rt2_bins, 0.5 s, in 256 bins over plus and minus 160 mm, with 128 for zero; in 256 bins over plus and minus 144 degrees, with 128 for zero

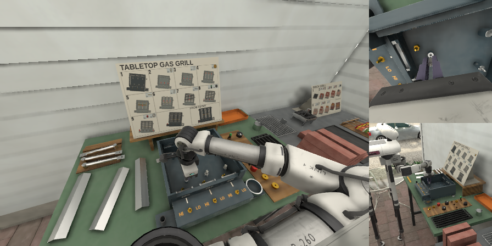R 512 -124 937, 0 0 -100, 100 -1 0, 10. Base. Head -19 38. Camera 252 -28 1441, 75 -25 -62, -32 -95 0

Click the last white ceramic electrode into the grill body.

0 128 128 118 128 128 128 254 128 128 128 128 128
